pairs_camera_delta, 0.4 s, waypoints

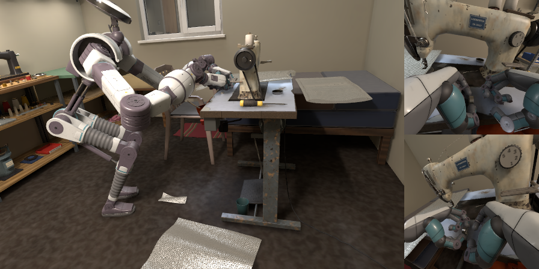R 105 -271 1538, 18 29 94, 98 -1 -18, 13, tips 24 34 133, 26 82 135, 8 54 93. L 137 -268 1571, 0 96 -30, -98 6 17, 13, tips 24 -35 133, 26 -82 135, 9 -55 92. Base. Camera 1132, -8 -92 -39

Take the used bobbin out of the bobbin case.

R: grip=+1 thumb thumb_x=+0 thumb_y=+0 thumb_z=+0 index index_x=+0 index_y=+0 index_z=+0 middle middle_x=+0 middle_y=+0 middle_z=+0 | L: position x=+0 y=+0 z=+0 grip=-4 thumb thumb_x=+0 thumb_y=-2 thumb_z=+0 index index_x=+0 index_y=+5 index_z=+0 middle middle_x=-1 middle_y=+0 middle_z=+1 | base forward=+0 left=+0 turn_left=+0.0
